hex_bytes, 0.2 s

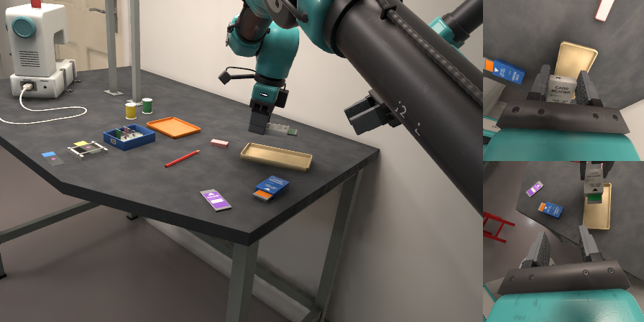R 259 230 743, -81 58 5, 5 -1 100, 50. L 70 295 845, -10 99 3, 22 -1 98, 45. Camera 391, 4 42 91, 100 -10 0

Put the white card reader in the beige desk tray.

7DB7D87558008008007837BA90C9607E47F1876A4E
